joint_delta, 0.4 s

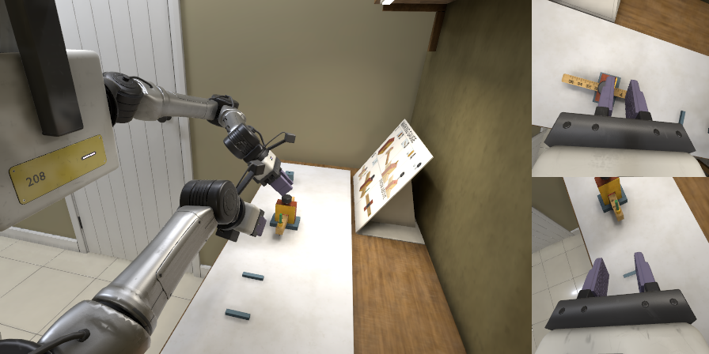R joints 67 24 -80 115 -119 51 13, 442 87 163, 17 72 -67, 97 -23 0, 42. L joints 56 66 -70 133 29 -78 -103, 479 301 154, 69 9 -71, 13 -99 0, 20. Torso joints 377. Base. Camera 603 -438 526, -22 88 -42, 97 25 3

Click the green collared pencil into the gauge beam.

R497455502467463520541460 L470609506429544662440500 B500500500
